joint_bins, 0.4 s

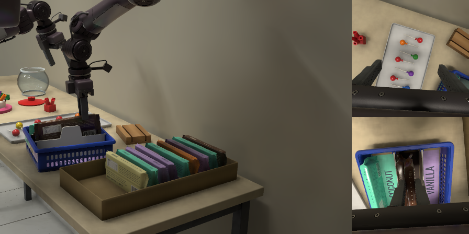R joints 80 35 -119 118 -63 -27 13, 322 -130 135, 6 -3 -100, -38 -92 0, 18. L joints -9 1 -9 125 -1 -93 10, 451 161 241, 37 -6 -93, -2 -100 6, 110. Torso joints 856. Base. Camera -587 -1284 564, 73 62 -28, 66 -75 4

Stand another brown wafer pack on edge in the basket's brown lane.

117 119 119 110 145 123 116 34 128 128 128 128 128 129 128 255 129 128 128 128
